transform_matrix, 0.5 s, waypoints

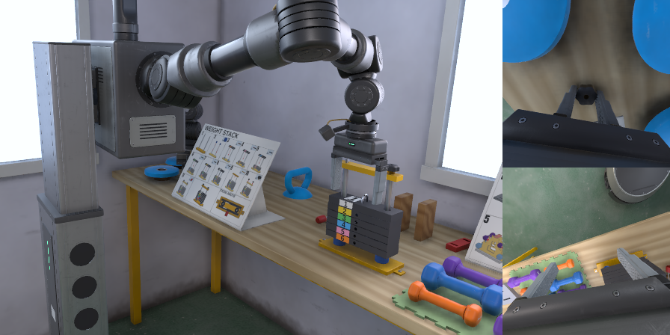R 353 -550 1015, 0 0 -100, 0 100 0, 110. L 448 406 779, 0 0 -100, 90 -43 0, 35. Base. Camera -393 -1207 1308, 56 79 -25, 82 -57 3
right matrix: -1.000 0.000 0.000 0.353 0.000 1.000 0.000 -0.550 0.000 0.000 -1.000 1.015; gripper: 0.110
left matrix: 0.428 0.904 -0.003 0.448 0.904 -0.428 -0.002 0.406 -0.003 -0.002 -1.000 0.779; gripper: 0.035
base: 0.000 0.000 0.000

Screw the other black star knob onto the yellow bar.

left matrix: 0.428 0.904 -0.002 0.448 0.904 -0.428 -0.002 0.406 -0.003 -0.001 -1.000 0.834; gripper: 0.025
